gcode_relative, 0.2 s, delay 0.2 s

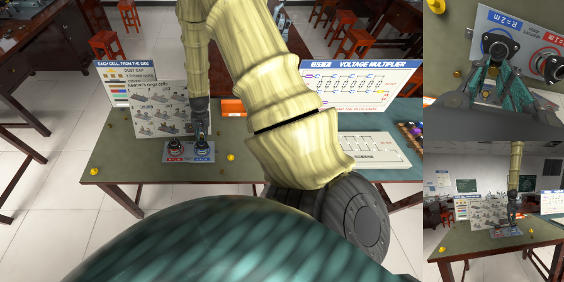R 603 -369 84, -1 0 -100, 61 79 -1, 23. Base. Head -38 54. Camera 108 -46 833, 47 -36 -81, -62 -79 0

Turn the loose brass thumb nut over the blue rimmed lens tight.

G91 G1 X-8.4 Y0.0 Z0.0
